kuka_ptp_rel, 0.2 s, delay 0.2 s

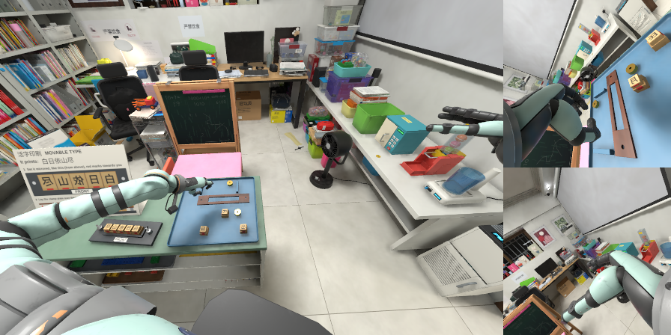R joints 34 56 0 129 63 -69 135, 511 -205 470, 51 85 -16, 86 -52 -3, 81, tips 13 -10 103, 18 89 104, 3 90 105. L joints -1 74 -16 115 66 -34 0, 427 366 107, 29 9 -95, -77 61 -17, 10, tips 14 -23 90, 15 -56 91, 5 -37 63. Torso joints 289. Base. Camera 113 30 641, 66 26 -70, 35 -94 -3

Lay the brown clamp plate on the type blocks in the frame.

L: PTP_REL {A1 5.28, A2 -9.74, A3 -1.19, A4 -0.28, A5 -5.15, A6 -18.95, A7 21.53}
L: GRIP(10.1)
